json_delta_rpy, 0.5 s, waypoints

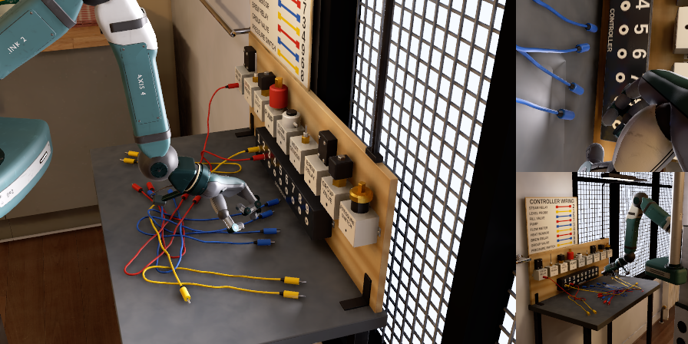R 552 152 65, 59 -31 -74, 50 87 3, 14, tips 17 26 106, 17 68 108, 7 44 74. Base. Camera 722 -908 808, -12 86 -50, 99 14 0

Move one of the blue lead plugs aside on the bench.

{"arm": {"position": {"x": 37.3, "y": 70.2, "z": -42.4}, "rotation": {"roll": 0.0, "pitch": -0.1, "yaw": 5.1}, "thumb": {"thumb_x": 0.1, "thumb_y": 0.3, "thumb_z": 0.0}, "index": {"index_x": 0.0, "index_y": 0.1, "index_z": 0.0}, "middle": {"middle_x": 0.0, "middle_y": 0.0, "middle_z": 0.1}}, "base": {"forward": 0.1, "left": 0.0, "turn_left": -0.1}}
